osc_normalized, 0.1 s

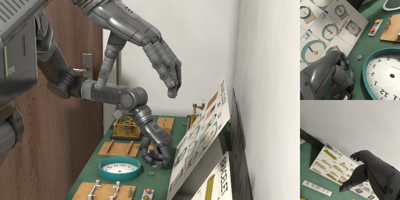R 429 -372 434, 0 0 -100, 100 0 0, 96, tips 15 -12 123, 21 106 124, 4 106 125, -13 107 122, -28 104 102. L 395 253 12, 0 0 -100, -86 51 0, 12, tips 18 -28 106, 18 -67 108, 6 -43 74, -10 -40 66, -22 -39 59. Base. Camera 540 -1077 621, -12 95 -28, 99 13 2

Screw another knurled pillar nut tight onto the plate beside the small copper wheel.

[0.000, 0.000, 0.000, 0.000, 0.000, 0.000, -1.00, 0.000, 0.000, 0.000, 0.000, 0.000, 0.000, 0.000, 0.000, 0.000, 0.000, 0.000, 0.000, 0.000, 0.000, 0.000, 0.003, -0.001, -0.023, 0.000, 0.000, 0.000, 0.74, 0.000, 0.000, 0.000, 0.000, 0.000, 0.000, 0.000, 0.000, 0.000, 0.000, 0.000, 0.000, 0.000, 0.000, 0.000, 0.000, 0.000, 0.000]
